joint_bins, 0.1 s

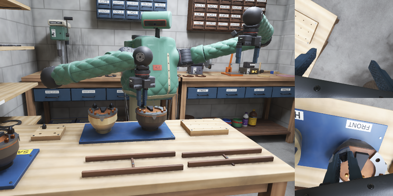R joints 65 67 -55 121 -93 105 -136, 640 -379 948, -1 0 -100, -12 99 0, 16. L joints 111 42 -92 104 -72 98 -117, 734 147 1141, 0 0 -100, 0 100 0, 110. Torso joints 570. Base. Camera 1479 -758 1198, -87 42 -24, 43 90 2

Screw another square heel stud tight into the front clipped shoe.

127 128 129 128 128 128 153 37 128 128 128 128 128 128 128 255 128 128 128 128
